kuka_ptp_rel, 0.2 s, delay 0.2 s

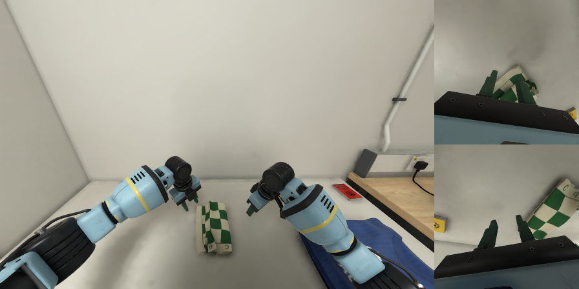R joints 70 20 -38 91 46 -100 2, 580 -143 937, 25 19 -95, -63 78 -1, 40. L joints 88 18 -63 70 60 -89 -93, 624 111 916, 17 -11 -98, 66 -72 19, 40. Torso joints 455. Base. Head 0 25. Camera 176 0 1404, 91 0 -42, 0 -100 0

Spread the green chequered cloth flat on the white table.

R: PTP_REL {A1 1.78, A2 0.12, A3 -1.05, A4 -2.49, A5 2.03, A6 0.13, A7 -7.49}
L: PTP_REL {A1 -0.25, A2 -1.29, A3 1.88, A4 -2.69, A5 0.67, A6 -0.34, A7 5.83}
